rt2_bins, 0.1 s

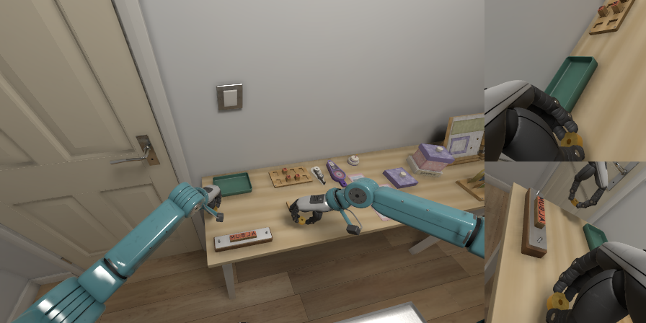R 391 -281 73, 0 0 -100, 57 82 0, 18, tips 15 31 124, 24 65 125, 7 65 124. L 496 11 70, -1 0 -100, -91 41 1, 16, tips 16 -33 124, 24 -62 125, 6 -65 125. Base. Head -11 44. Camera 113 -16 668, 70 -14 -70, -20 -98 0

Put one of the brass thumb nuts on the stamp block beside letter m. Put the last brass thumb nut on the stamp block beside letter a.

0 129 147 128 129 128 143 247 128 128 128 128 128 128 128 128 128 118 128 129 128 129 163 252 127 127 128 128 128 128 128 128 128 128 128 128 128 128
